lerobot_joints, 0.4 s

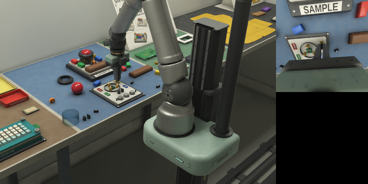R joints 90 21 -12 120 7 39 -16, -34 -419 41, 0 0 -100, -100 0 0, 6. Torso joints 447. Base. Camera 1028 763 883, -62 -61 -50, -71 70 3
{"j1.pos": 89.6, "j2.pos": 21.0, "j3.pos": -12.1, "j4.pos": 120.3, "j5.pos": 6.7, "j6.pos": 39.4, "j7.pos": -16.3, "grip.pos": 5, "t1.pos": 447.1, "forward.pos": 0.0, "left.pos": 0.0, "turn_left.pos": 0.0}

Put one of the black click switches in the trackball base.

{"j1.pos": 89.8, "j2.pos": 21.3, "j3.pos": -12.0, "j4.pos": 120.5, "j5.pos": 6.9, "j6.pos": 38.9, "j7.pos": -16.6, "grip.pos": 6, "t1.pos": 447.1, "forward.pos": -0.2, "left.pos": 0.0, "turn_left.pos": 0.0}
